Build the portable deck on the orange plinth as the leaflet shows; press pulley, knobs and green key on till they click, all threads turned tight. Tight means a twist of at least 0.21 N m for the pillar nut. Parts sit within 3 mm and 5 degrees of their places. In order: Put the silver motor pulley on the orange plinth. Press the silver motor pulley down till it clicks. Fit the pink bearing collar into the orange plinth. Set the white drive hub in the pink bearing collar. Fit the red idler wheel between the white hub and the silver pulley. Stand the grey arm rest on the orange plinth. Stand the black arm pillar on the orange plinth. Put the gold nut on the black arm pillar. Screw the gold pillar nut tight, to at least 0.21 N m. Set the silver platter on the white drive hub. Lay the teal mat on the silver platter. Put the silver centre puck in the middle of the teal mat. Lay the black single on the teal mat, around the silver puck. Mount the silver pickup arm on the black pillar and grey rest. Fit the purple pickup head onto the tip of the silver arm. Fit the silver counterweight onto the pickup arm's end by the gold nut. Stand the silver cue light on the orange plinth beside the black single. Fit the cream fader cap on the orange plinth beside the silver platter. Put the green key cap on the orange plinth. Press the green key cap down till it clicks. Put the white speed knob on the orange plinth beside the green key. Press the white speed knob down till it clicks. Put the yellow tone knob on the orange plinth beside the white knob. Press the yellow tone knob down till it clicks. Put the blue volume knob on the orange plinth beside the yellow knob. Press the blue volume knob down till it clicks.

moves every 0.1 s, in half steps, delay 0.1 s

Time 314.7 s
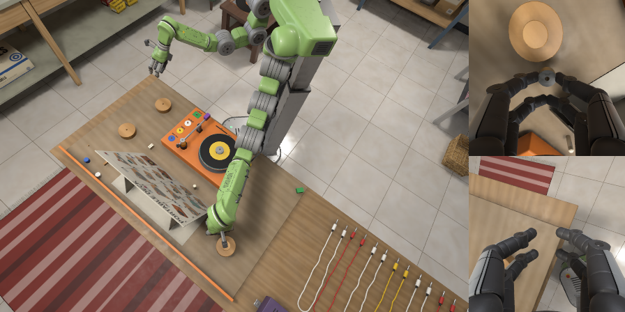C564 R425757494465592485532527591026t518478647i518521647m482521647r482478647e512734528 L508762298500600500402500480018t518517646i518483646m482495642r482505642e535708370

R496502513487536493500
R496504513487536493500
R496504513489536494500
R496504516489536494500
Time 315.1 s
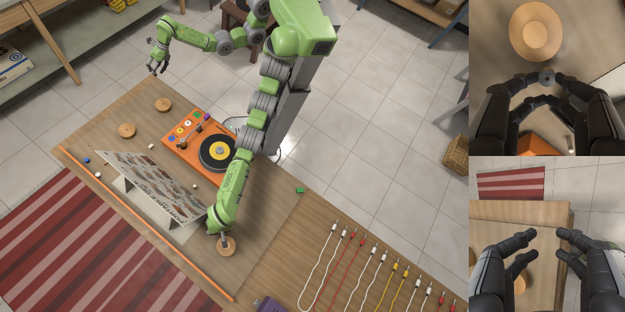C564 R424758497466593486556532577026t518478647i518521647m482521647r482478647e510735528 L508763298500600500402500480018t518517646i518483646m482495642r482505642e535708370

R496502516487536496500
R496502513487536496500
R496504513489536494500
R496502513489536494500
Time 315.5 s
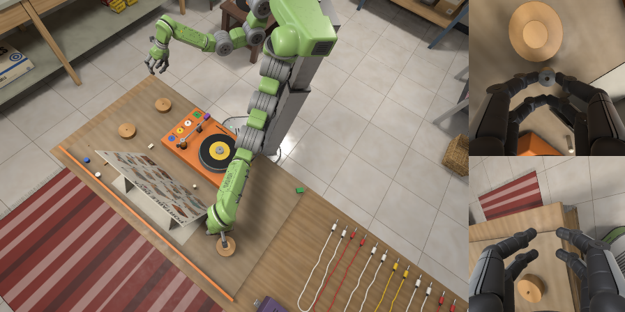C564 R422759499466593487574535557026t518478647i518521647m482521647r482478647e509736529 L508762298500600500402500480018t518517646i518483646m482495642r482505642e535708370

R496504513489534494500
R496502513489536494500
R496502516489536494500
R496502516489536494500
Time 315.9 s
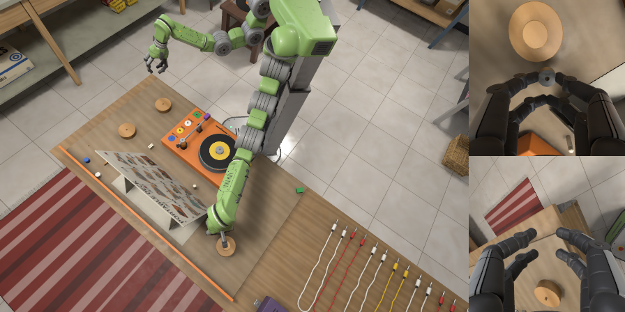C564 R421760501467594488587535533026t518478647i518521647m482521647r482478647e508736529 L508762298500600500402500480018t518517646i518483646m482495642r482505642e535708370

R496502513489536494500
R496504513489536494500
R496504513489536494500
R496504513487536496500
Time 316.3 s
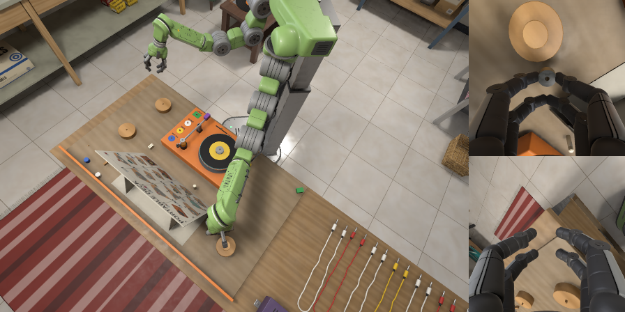C564 R420761504468594489594533503026t518478647i518521647m482521647r482478647e506737530 L508763298500600500402500480018t518517646i518483646m482495642r482505642e535708370

R496502513487536496500
R496502516489536494500
R497502514489536494500
R496504513490536496500
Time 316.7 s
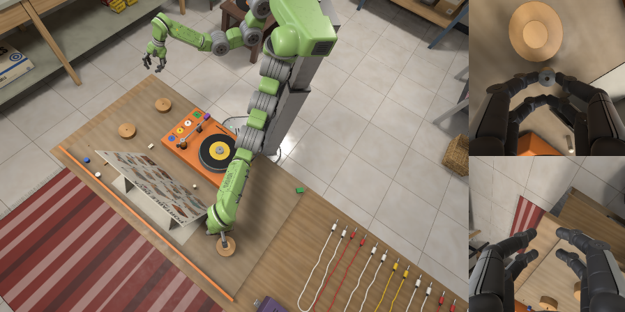C564 R419762506469594490594529480026t518478647i518521647m482521647r482478647e505738530 L508762298500600500402500480018t518517646i518483646m482495642r482505642e535708370

R496502513490536496500
R494504514490536496500
R496504516490538496500
R497504514490538496500
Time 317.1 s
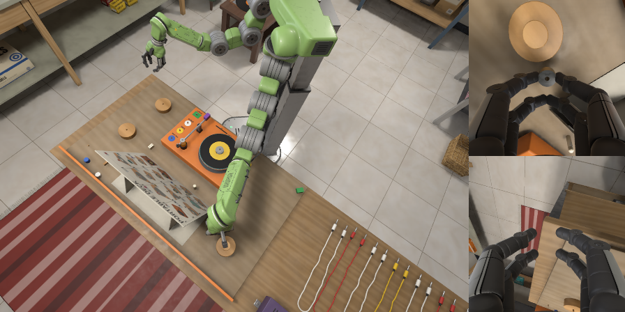C564 R417763508469595491586524454026t518478647i518521647m482521647r482478647e504738531 L508763298500600500402500480018t518517646i518483646m482495642r482505642e535708370

R496502513487536496500
R496502513487536496500
R496504513490536496500
R496502513490536496500
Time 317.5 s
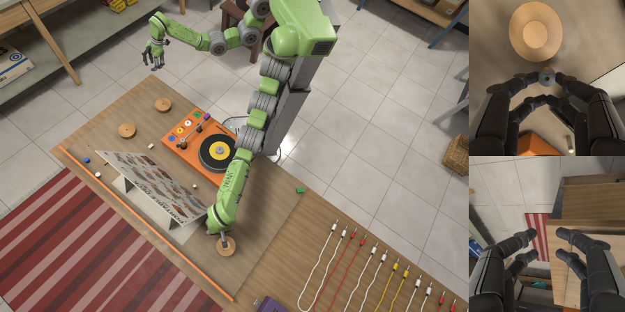C564 R416763511470595491571516431026t518478647i518521647m482521647r482478647e503739531 L508762298500600500402500480018t518517646i518483646m482495642r482505642e535708370

R494502514490536496500
R494502514490536496500
R497504514490536496500
R497504514489538497500
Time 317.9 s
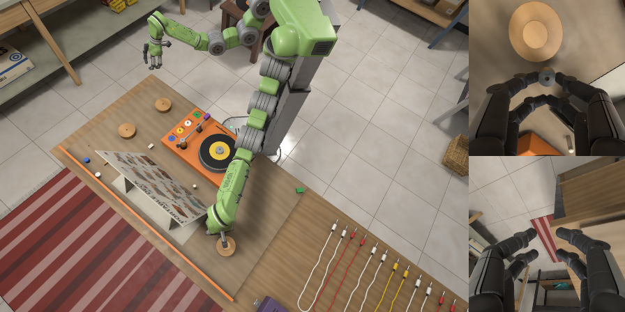C564 R415764513471595493551509415026t518478647i518521647m482521647r482478647e501739532 L508762298500600500402500480018t518517646i518483646m482495642r482505642e535708370

R496502513489538497500
R496502513490536496500
R496502513492536497500
R496504513492536497500 Lt500480491i499528488
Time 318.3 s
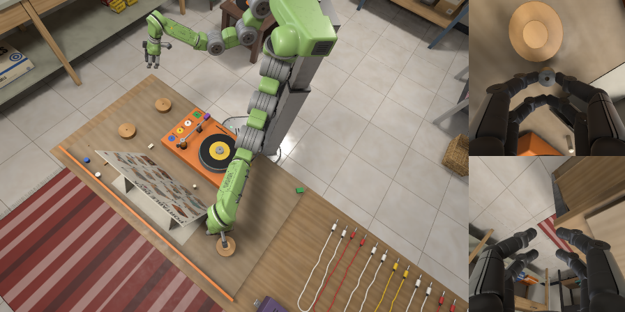C564 R414765515472596493527501404026t518478647i518521647m482521647r482478647e500739533 L508762298500600500402500480018t518517646i518483646m482495642r482505642e535708370

R494504514489538497500
R497502511492530497500
R500500508
hold
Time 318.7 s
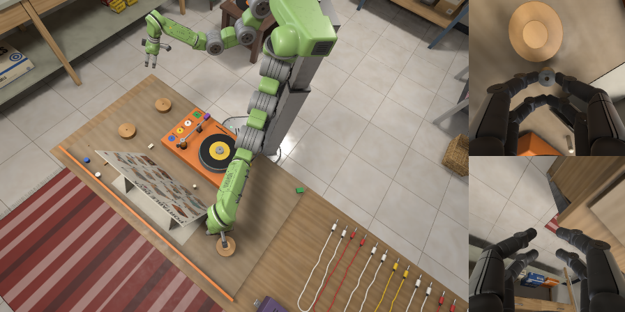C564 R412766518472596494504495400026t518478647i518521647m482521647r482478647e499740533 L508762298500600500402500480018t518517646i518483647m482495642r482505642e535708370

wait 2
Lt501481491i499527487m500514493r500486493
R501500501500502500500
R500500506496514499500
R497502511492528497500
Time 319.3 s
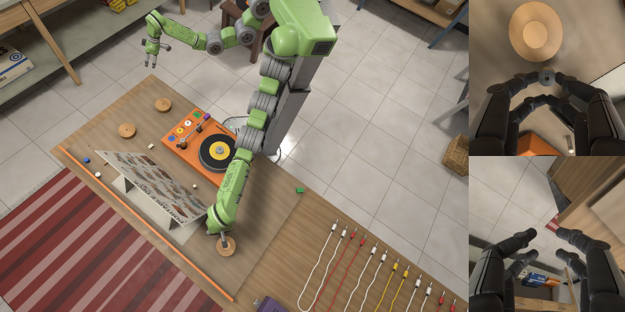C564 R412766518472596494504495400026t518478647i518521647m482521647r482478647e499740533 L508762298500600500402500480018t519517646i518482647m482495642r482505642e535708370

R494502514489536497500 Li499528487m500515492
R494504514490538499500e494494503
R497502514492538497500
R497502514492538497500
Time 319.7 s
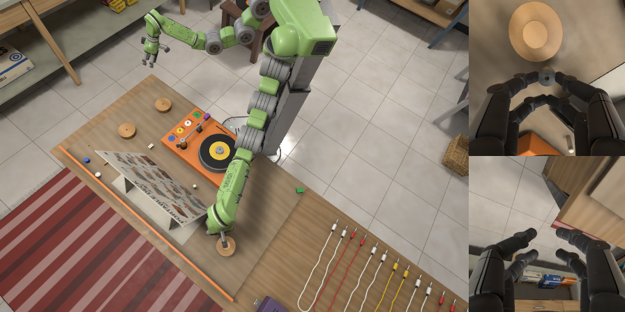C564 R411767520472596495481489402026t518478647i518521647m482521647r482478647e498740534 L508762298500600500402500480018t519517646i518482647m482495642r482505642e535707370

R497504514490538499500
R496502513490536499500
R496504513490536496500
R494502514492538497500
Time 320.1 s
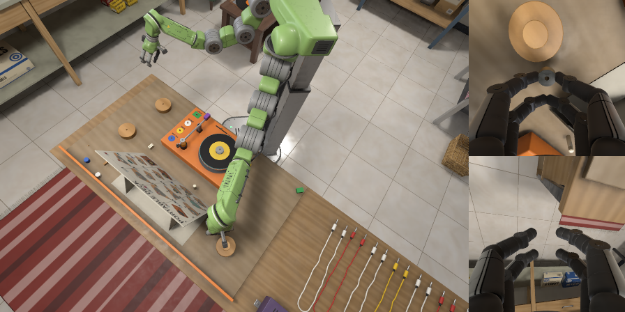C564 R410768522473596496456484412026t518478647i518521647m482521647r482478647e497740535 L508763298500600500402500480018t519517646i518482647m482495642r482506642e535707370

R494504514490538499500
R496502513490536499500
R497502514490536499500
R497502514492538497500
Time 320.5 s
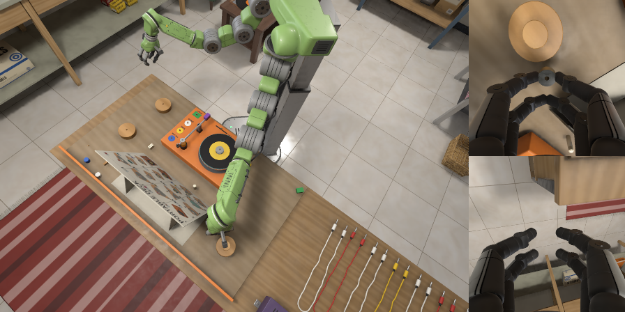C564 R409769524474596496434479428026t518478647i518521647m482521647r482478647e495740536 L508762298500600500402500480018t519517646i518482647m482495642r482506642e535707370

R496504513492538497500
R496504513493534499500
R497500508494522500500
hold
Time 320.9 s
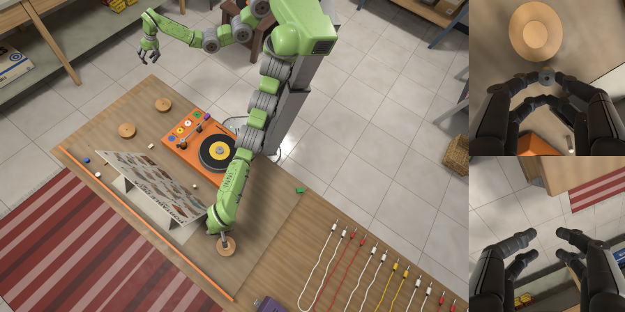C564 R408770527475597497417477449026t518478647i518521647m482521647r482478647e494739536 L508762298500600500402500480018t519517646i518482647m482495642r482506642e535707370

R503498503
hold
hold
R501492501 L501490504
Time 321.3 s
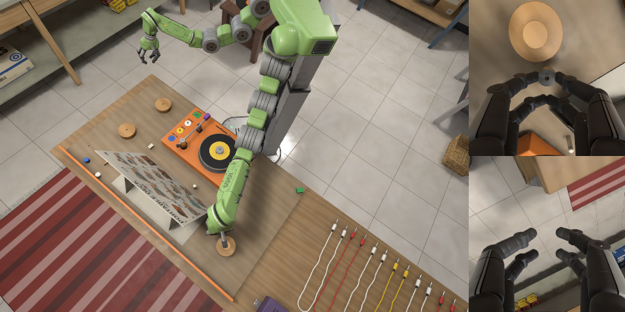C564 R407770527475597497415476452026t518478647i518521647m482521647r482478647e494740537 L508762298500600500402500480018t519517646i518482647m482495642r482506642e535707370

R501482501e499480499 L501478504e497490500
R501468501e499466499 L503466503e499474499
R503456503e499456499 L503454503e499460499
R503446503e496452499 L503446503e499452499
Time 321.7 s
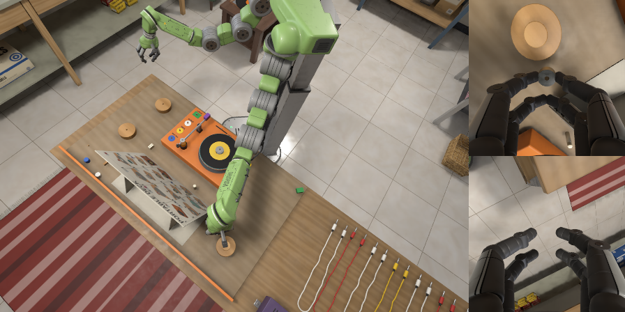C564 R407766527475597497415476452026t518478647i518521647m482521647r482478647e494736536 L508759298500600500402500480018t519517646i518482647m482495642r482506642e535705370

R503446503e496452499 L503444503e497450500
R501452501e496454499 L501450504e497452500
R501458501e499456499 L501456504e497456500
R501456501e499456499 L501454504e497456500
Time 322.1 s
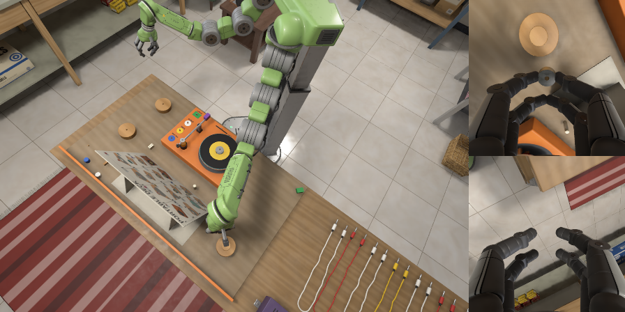C564 R407756527475597497415476452026t518478647i518521647m482521647r482478647e494727536 L508749298500600500402500480018t519517646i518482647m482495642r482506642e535696370

R503456503e499456499 L503454503e497454500
R503458503e499456499 L504456504e499456501
R503454503e499454499 L503452503e497454500
R503454503e497454497 L503452503t499481492i501528487e497454500
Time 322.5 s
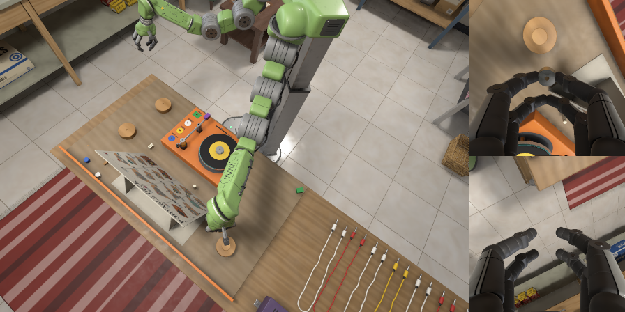C564 R407747527475597497415476452026t518478647i518521647m482521647r482478647e494718536 L508740298500600500402500480018t519517646i518482647m482495642r482506642e535687370

R501454501e497456497 L501454504i501528487e497454500
R501458501e499458499 L501458504i501528487e497458500
R501458501e499458499 L501458504i501528487e497458500
R503458503e499458499 L503454503i501528487m500514493e497456500
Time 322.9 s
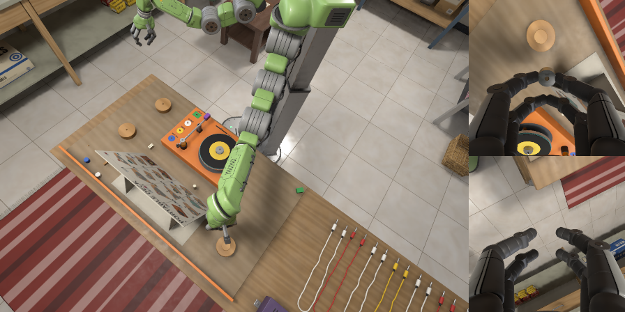C564 R407738527475597497415476452026t518478647i518521647m482521647r482478647e494709536 L508731298500600500402500480018t518517646i518483647m482495642r482506642e535678370

R503458503e499458499 L503456503i501528487e497458500
R503462503e499460499 L503460503i501527487e497460500
R503472503e501464499 L504470504i501527487e499464501
R503484503e501476499 L503482506t500482492i501527488e499476501
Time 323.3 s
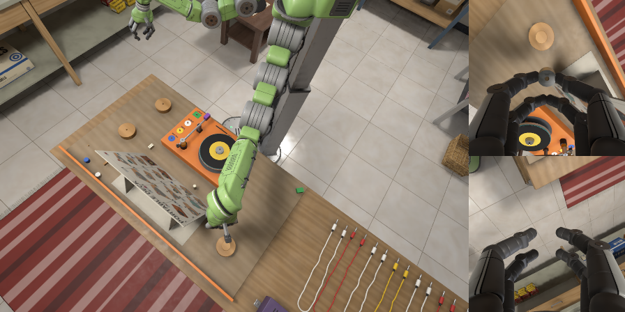C564 R407730527475597497415476452026t518478647i518521647m482521647r482478647e494701536 L508723298500600500402500480018t518517646i518483647m482495642r482505642e535670370

L501492504i501527488
hold
hold
hold
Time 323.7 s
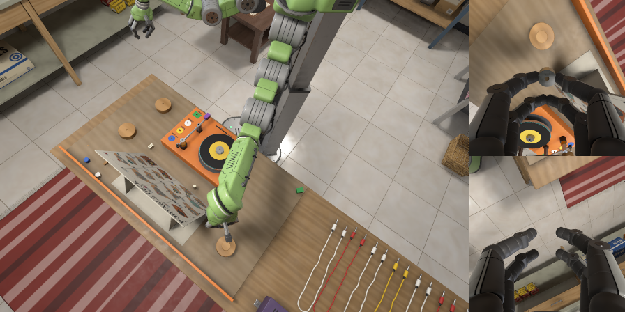C564 R408728527475597497415477452026t518478647i518521647m482521647r482478647e494698537 L508721298500600500402500480018t518517646i518483647m482495642r482505642e535667370

hold
L504496504 B500499503
B502496512
B504493524
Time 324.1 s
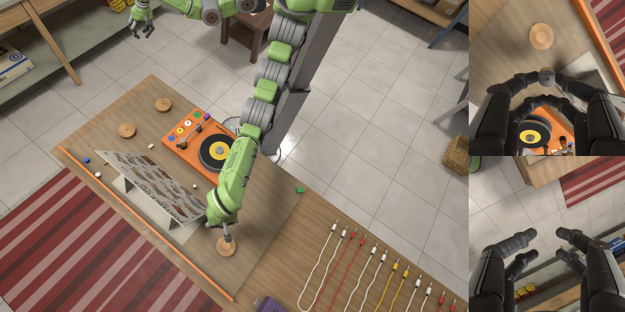C564 R407728527475597497415476452026t518478647i518521647m482521647r482478647e494698536 L508721298500600500402500480018t518517646i518483647m482495642r482505642e535667370

B506489536
B507486546
B509483557
B511480566
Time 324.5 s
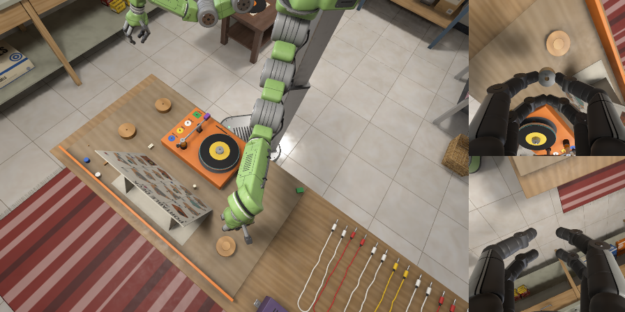C564 R402728512475597494421476443026t518478647i518521647m482521647r482478647e485698530 L528721296500600500405500469018t518517646i518483647m482495642r482505642e548667372

B513478573
B514476578
B514476582
B514475583
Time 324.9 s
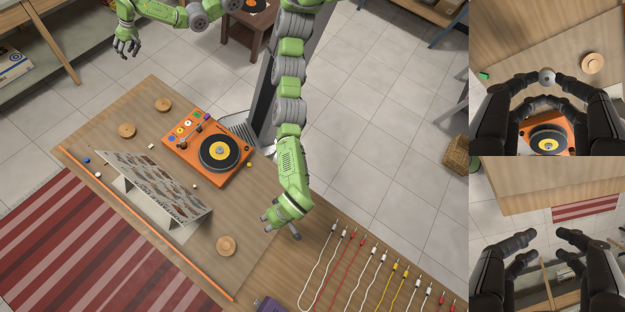C564 R396728488477597490433476430026t518478647i518521647m482521647r482478647e476698522 L559721298500600500412500452018t518517646i518483647m482495642r482505642e563667375

B514476583
B514476581
B513478577
B512479570
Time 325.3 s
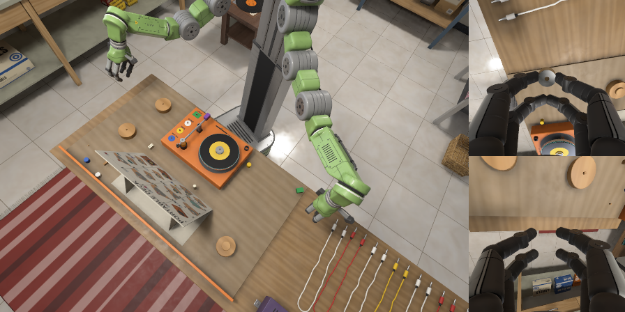C564 R396728455480597485451476416026t518478647i518521647m482521647r482478647e465698507 L599721309500600500426500433018t518517646i518483647m482495642r482505642e585667384

B511481562
B509483554
B507487544
B505491532
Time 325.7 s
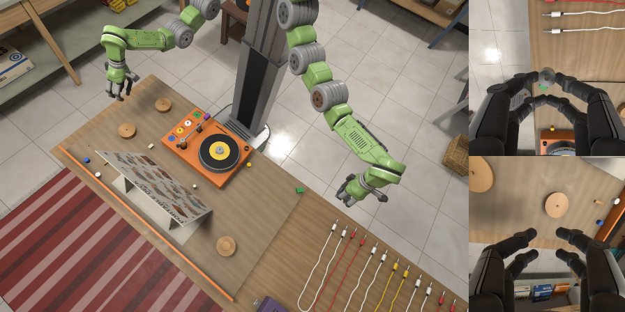C564 R401728428483597481469477408026t518478647i518521647m482521647r482478647e459698492 L629721325500600500440500420018t518517646i518483647m482495642r482505642e602667397

B503494520
hold
hold
hold
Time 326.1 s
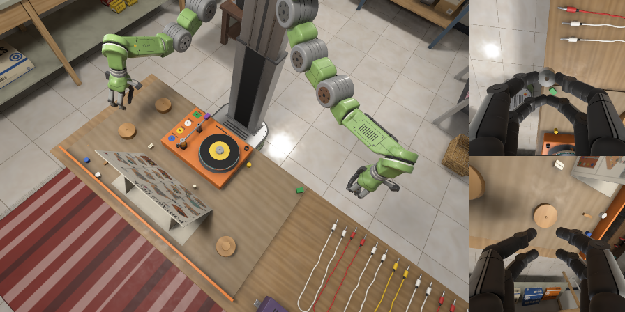C564 R404728421484597480474477406026t518478647i518521647m482521647r482478647e458698489 L636721330500600500445500417018t518517646i518483647m482495642r482505642e604667400

hold
hold
L473498513500496500500
L446502520500494500500
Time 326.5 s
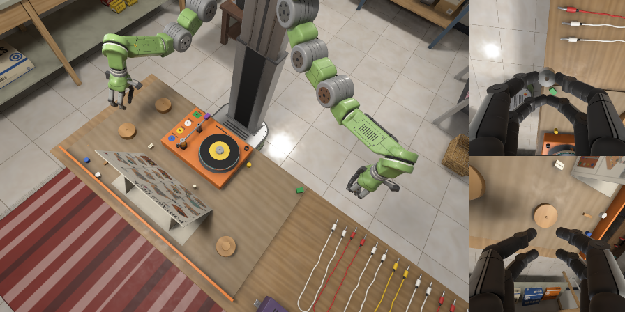C564 R403728421484597480474476406026t518478647i518521647m482521647r482478647e458698489 L636721330500600500444500417018t518517646i518483647m482495642r482505642e604667400

L419506530500490500500
L405506533500488500500
L393506537500486500500
L387508537501486501500
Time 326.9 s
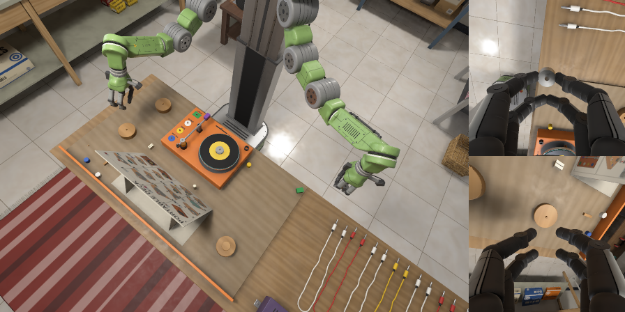C564 R403728421484597480474476406026t518478647i518521647m482521647r482478647e458698489 L622722334500600499450499414018t518517646i518483647m482495642r482505642e596677405

L384508537501486501500
Re500500497 L384510537503486500500e442514535
Re499502499 L384510537503484500500e443504537
L384508537503484503500t501482492i499527487r500487493
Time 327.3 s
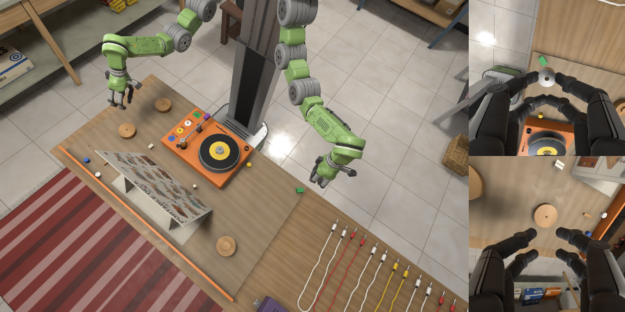C564 R403728421484597480474477406026t518478647i518521647m482521647r482478647e458698489 L599724341501600499459499409018t518517646i518483647m482495642r482505642e583684414

L385510538501486501500
L385508538501486501500
L385508538501486501500
L384508537501486501500
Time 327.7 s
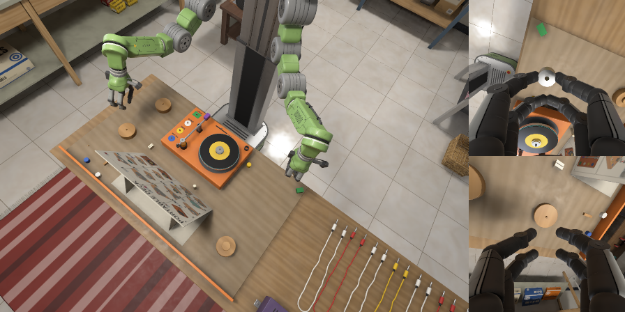C564 R403728421484597480474476406026t518478647i518521647m482521647r482478647e458698489 L576726348500600499468499405018t518517646i518483647m482495642r482506642e573688422

L384508537501486501500
L384508537501484501500
L387508537501484501500
L387508537501486501500
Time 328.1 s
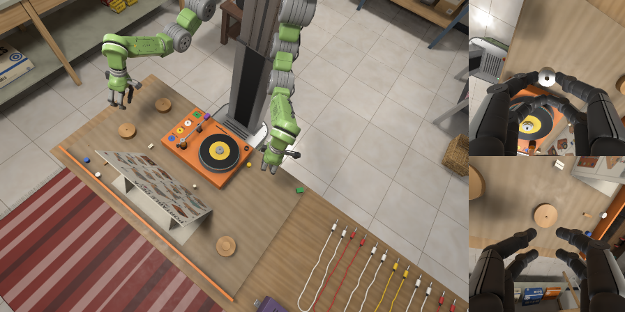C564 R403728421484597480474476406026t518478647i518521647m482521647r482478647e458698489 L552728355500600499479499402018t519517646i518483647m482495642r482506642e564692427

L387508537501486501500
L387508537500486500500
L388508535500486500500
L387508537500486503500
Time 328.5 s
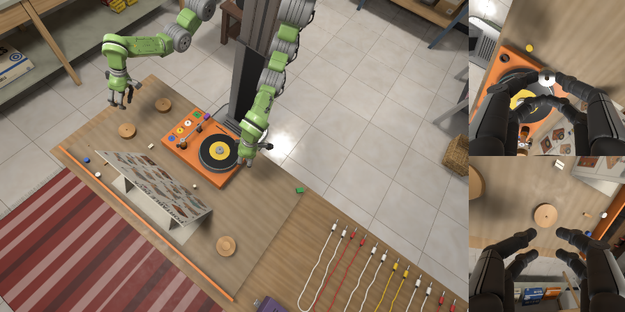C564 R403728421484597480474476406026t518478647i518521647m482521647r482478647e458698489 L529730362501600500489500401018t519517646i518483647m482495642r482506642e555694429

L387508537500486503500
L387506537499486501500
L388506535500486500500
L388506535500486503500
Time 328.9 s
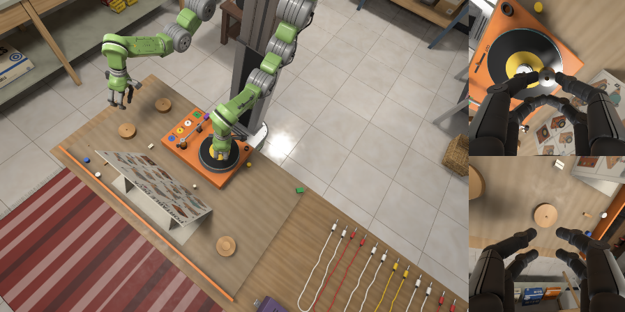C564 R403728421484597480474476406026t518478647i518521647m482521647r482478647e458698489 L505732369501600500499500400018t519517646i518483647m482495642r482506642e544697430

L388506535500486503500
L390506537499486501500
L391506535499486501500
L395506534500486503500
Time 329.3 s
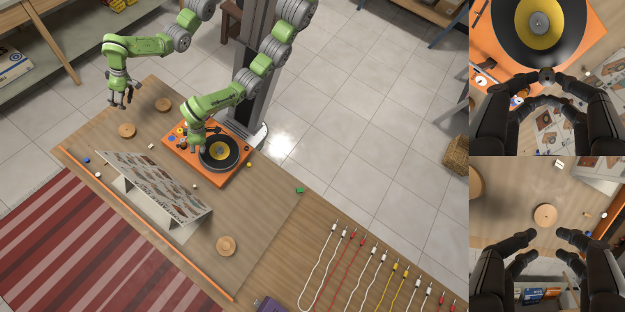C564 R403728421484597480474476406026t518478647i518521647m482521647r482478647e458698489 L479734376501600500510500401018t519517646i518483647m482495642r482506642e528696429

L405504530500488503500
L421506525499490501500
L445516518499492501500
L467524513
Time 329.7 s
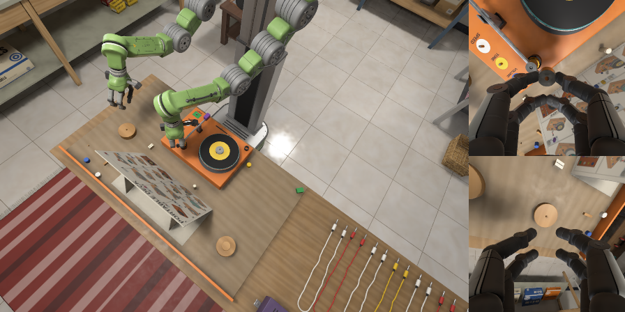C564 R403728421484597480474476406026t518478647i518521647m482521647r482478647e458698489 L462736381501600500518500402018t519517646i518483647m482495642r482506642e520692429

L489518506
L500506500
hold
L506498500500500503500
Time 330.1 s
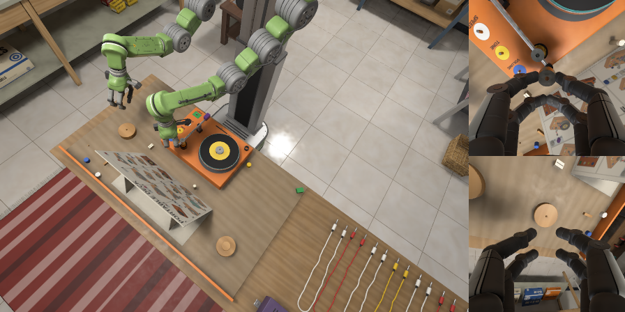C564 R403728421484597480474476406026t518478647i518521647m482521647r482478647e458698489 L457740383501600500520500402018t519517646i518483647m482495642r482506642e517691429

hold
hold
hold
hold
L504498501
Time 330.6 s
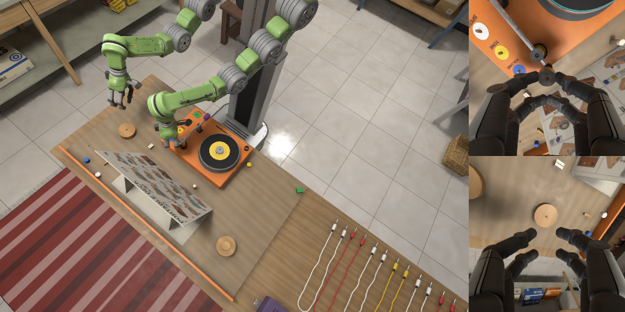C564 R403728421484597480474476406026t518478647i518521647m482521647r482478647e458698489 L457740383500600500520500402018t519517646i518483647m482495642r482506642e518691430

L507500499
hold
hold
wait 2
L503502503
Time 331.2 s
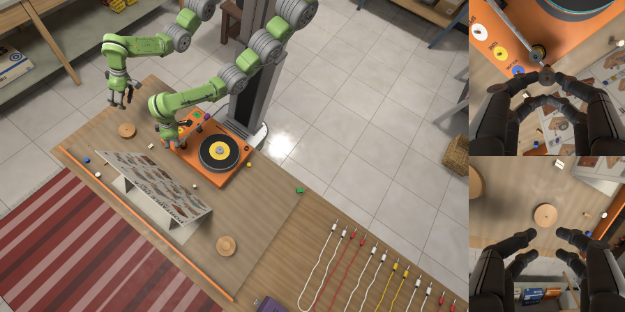C564 R403728421484597480474476406026t518478647i518521647m482521647r482478647e458698489 L457740382500600500520500402018t519517646i518483647m482495642r482506642e518691429

L506506503
L506508503
L504508501
L503510503
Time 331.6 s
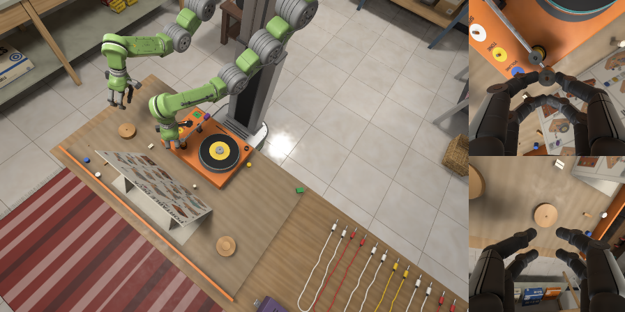C564 R403728421484597480474476406026t518478647i518521647m482521647r482478647e458698489 L458742383500600500520500402018t519517646i518483647m482495642r482506642e518692430

L503510503
L503510503
L503508500
L503510500
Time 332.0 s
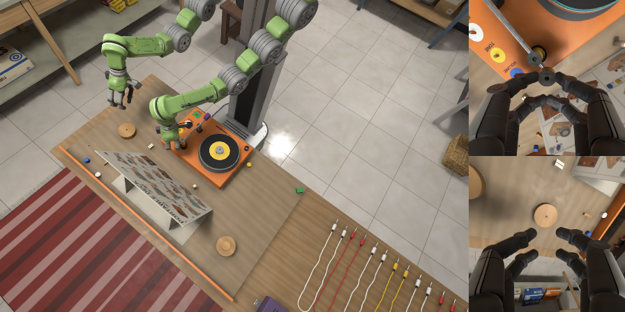C564 R403728421484597480474476406026t518478647i518521647m482521647r482478647e458698489 L458744383500600500520500402018t519517646i518483647m482495642r482506642e518693430

L504508501
hold
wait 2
Lt500488496i500519493m500509496r500491496
Lt500497499i500505499m500502499r500498499
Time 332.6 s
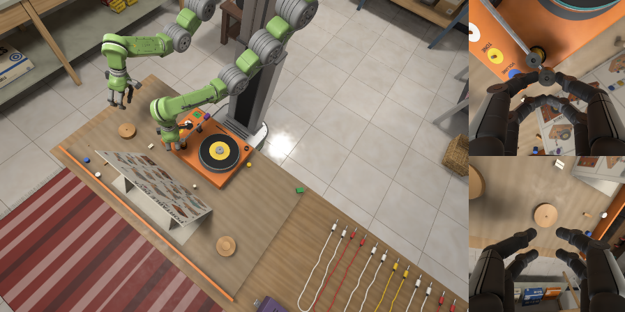C564 R403728421484597480474476406026t518478647i518521647m482521647r482478647e458698489 L458746383500600500520500402018t519517646i518483647m482495642r482506642e519693430

Lt500501500i500499500m500499500r500501500
Lt500501500i500499500m500499500r500501500
Lt500502500i500498500m500498500r500502500
Lt500502500m500498500r500502500
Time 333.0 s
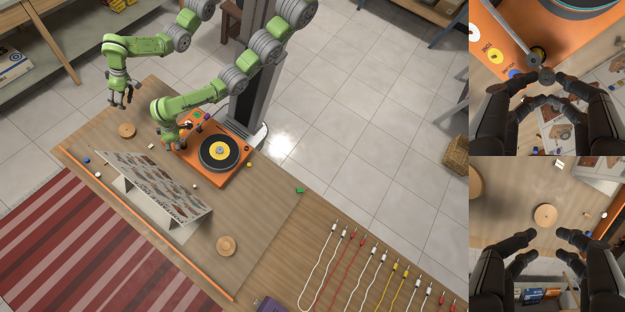C564 R403728421484597480474476406026t518478647i518521647m482521647r482478647e458698489 L458746383500600500520500402023t519519647i518480648m482493643r482507643e519693430

Lt500507499i500494499m500489501r500510501
Lt500506500m500486503r500514503
Lt500504500m500486503r500514503
Lm500491502
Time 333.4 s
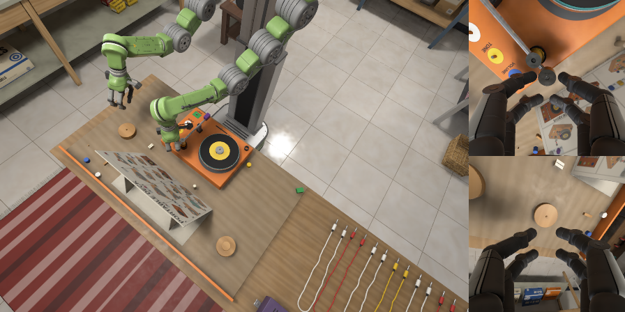C564 R403728421484597480474476406026t518478647i518521647m482521647r482478647e458698489 L458746383500600500520500402032t519524646i518476647m482485644r482515644e519693430

Lm500495501r500505501
Lm500497501r500503501
hold
hold
L503480503
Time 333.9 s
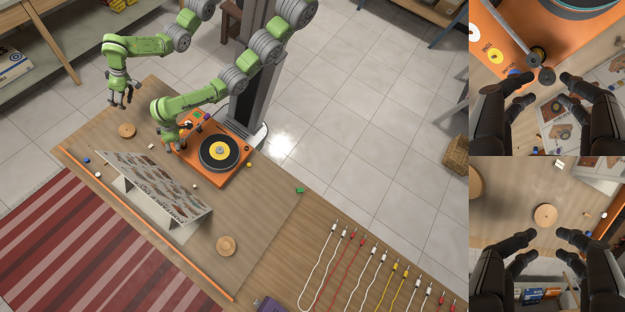C564 R403728421484597480474476406026t518478647i518521647m482521647r482478647e458698489 L458746383500600500520500402036t519526647i518474647m482475647r482525646e519693430

L503462500497496500500
L508460489492484500500
L517472477489472500500
L524484467486466500500
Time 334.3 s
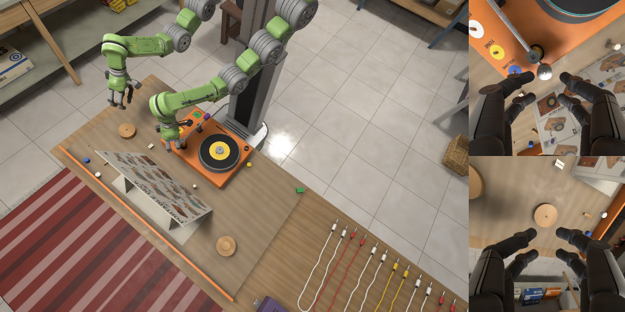C564 R403728421484597480474476406026t518478647i518521647m482521647r482478647e458698489 L458740381500600496527497404036t519526647i518474647m482475647r482525646e519693430

L525494463484466501500
L527502462484464504500
L527504462484464504500
L527502462484464504500
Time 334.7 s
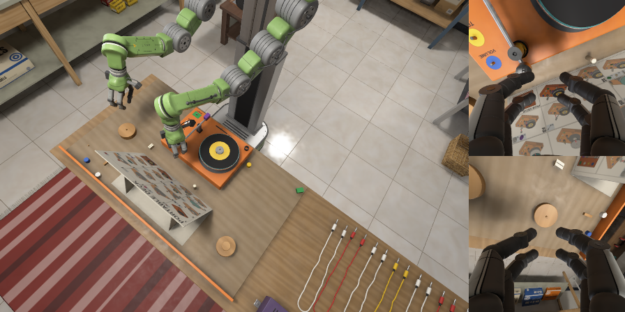C564 R403728421484597480474476406026t518478647i518521647m482521647r482478647e458698489 L464739372500599485553487416036t519526647i518474647m482475647r482525646e522695430

L525502463483466506500
L525504463484466507500
L525508463483466508500
L524508462483466508500
